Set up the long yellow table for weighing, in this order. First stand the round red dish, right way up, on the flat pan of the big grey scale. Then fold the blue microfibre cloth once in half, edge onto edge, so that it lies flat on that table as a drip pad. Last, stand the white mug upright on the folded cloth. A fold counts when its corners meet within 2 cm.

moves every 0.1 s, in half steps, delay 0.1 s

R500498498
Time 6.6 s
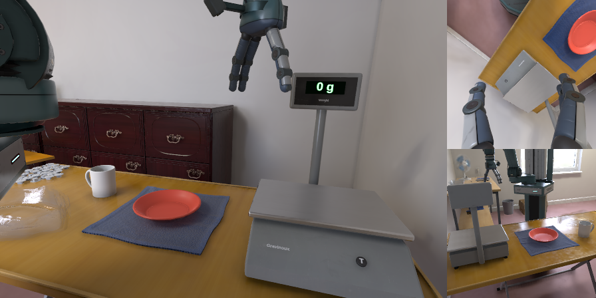C513 R516496348500600500452500588106t500437622i510562623m490562623e467435318

R498504498
R498516498e500516500
R500528498e500534500
R500540498e500542500
R498550498e502542500
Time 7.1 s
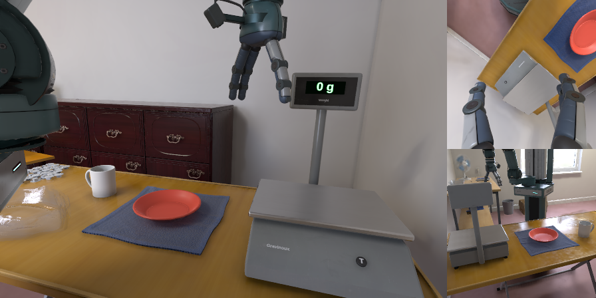C513 R516502348500600500452500588106t500437622i510562623m490562623e467441318

R498550498e502542500
R500542498e500542502
R500540498e500542502
R498538498e500542500
R498538498e500542500
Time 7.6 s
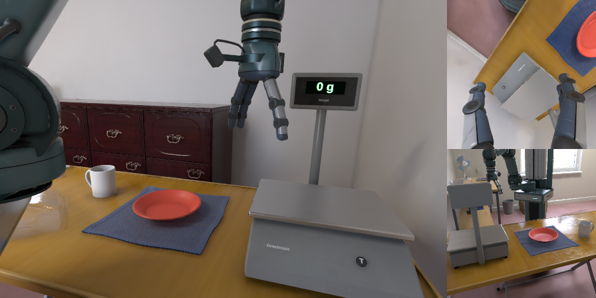C513 R515516348500600500452500588106t500437622i510562623m490562623e467452318

R500540498e500542500
R500540498e500542500
R500532498e500542500
R498520498e500534500
hold
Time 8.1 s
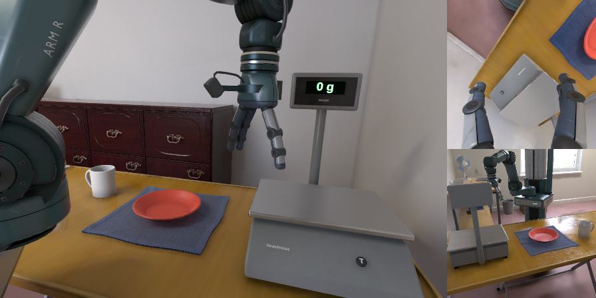C513 R516524348500600500452500588106t500437622i510562623m490562623e467463318

hold
hold
hold
hold
R488506510500496498500t500506500i500494500m500494500
R474514523497494494500t500512500i500488500m500488500
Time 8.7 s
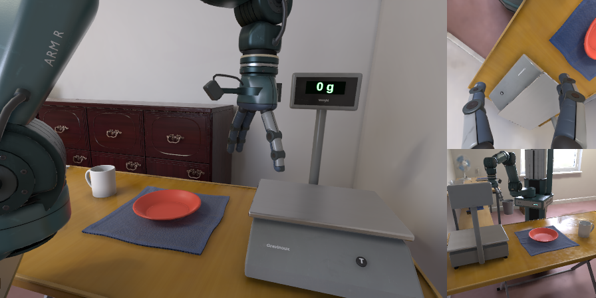C513 R515525349500600500452500587106t500438623i510561624m490561624e466463318

R456522540492490491500t500511500i500489500m500489500
R442528553490486488500t500510499i500490499m500490499
R431534561489482486500t500507499i500490499m500490499
R426538566489480486500t500506500i500489500m500489500
R425538568487480486500t500505500i500488500m500488500
